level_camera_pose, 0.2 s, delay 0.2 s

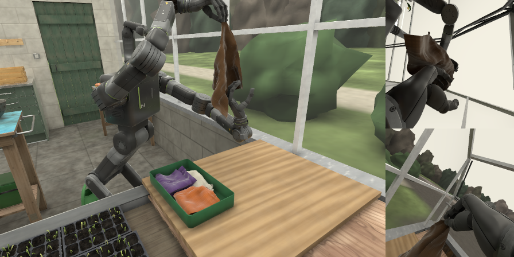R 124 -71 986, 65 75 -16, 70 -66 -27, 0, tips 14 40 125, 22 50 126, 3 51 125, -12 47 122, -27 49 109. L 211 193 959, 47 -88 -9, 88 47 -7, 48, tips 15 -15 124, 21 -78 126, 4 -78 125, -13 -79 122, -27 -81 109. Base. Camera 1379, -1 36 93, 100 4 0
R531482497565575484570434473000t500500500i500500500m500500500r500500500l500500500 L553548490547412491588547493048t500500500i500500500m500500500r500500500l500500500 B500500500

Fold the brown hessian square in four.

Rt502515495i499492497m500497498 L553548490547412491588547493047
